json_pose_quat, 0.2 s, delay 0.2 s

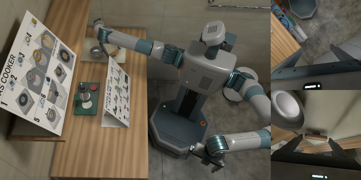R -23 -720 39, 15 55 -82, -96 26 0, 118. L 645 160 347, 0 0 -100, 0 100 0, 128. Base. Camera 1101 -14 1505, -50 -22 -84, -45 89 4
{"right": {"position": [-0.023, -0.720, 0.039], "rotation": [0.237, -0.579, 0.758, 0.184], "gripper": 0.118}, "left": {"position": [0.645, 0.160, 0.347], "rotation": [0.001, 0.000, -1.000, 0.000], "gripper": 0.128}, "base": [0.000, 0.000, 0.000]}

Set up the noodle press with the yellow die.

{"right": {"position": [-0.023, -0.720, 0.028], "rotation": [0.236, -0.579, 0.759, 0.183]}, "left": {"rotation": [0.000, 0.000, -1.000, 0.000]}}
